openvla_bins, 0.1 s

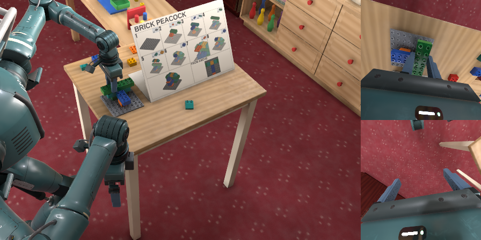R -164 164 1011, -6 67 74, -6 -74 67, 110. L -261 -129 1470, -6 67 74, -54 -65 54, 31. Base. Camera 1077, 6 -68 -74

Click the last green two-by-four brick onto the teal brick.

128 128 128 128 128 128 255 127 130 130 128 128 128 0 128 128 128
